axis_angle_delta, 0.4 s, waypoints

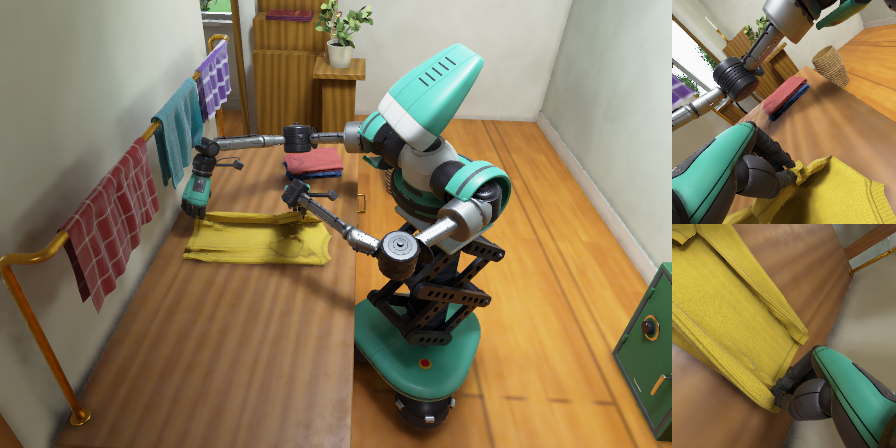R 683 -362 853, 8 -35 -93, 55 80 -25, 0, tips 13 42 124, 23 50 126, 2 47 126, -13 47 122, -28 49 110. L 406 -186 880, -13 -24 -96, 51 82 -27, 0, tips 15 -40 125, 22 -54 127, 4 -51 126, -13 -48 121, -28 -49 109. Base. Camera 994 914 1737, -44 -68 -59, -85 53 2

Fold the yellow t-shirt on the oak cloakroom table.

right position: 1.0 1.5 -0.6; rotation: -0.94 0.33 0.05 7.0; thumb: 0.5 3.0 -1.5; index: -0.4 -1.8 -0.9; middle: 0.2 -0.9 -0.5; ring: 0.0 0.0 0.0; little: 0.0 0.0 0.0
left position: 1.7 2.7 -1.5; rotation: -0.84 0.32 -0.45 7.8; thumb: 0.4 -3.2 -1.6; index: -0.2 2.1 -1.0; middle: 0.1 0.9 -0.5; ring: 0.0 0.0 0.0; little: 0.0 -0.1 0.0
base: 0.0 0.0 0.0
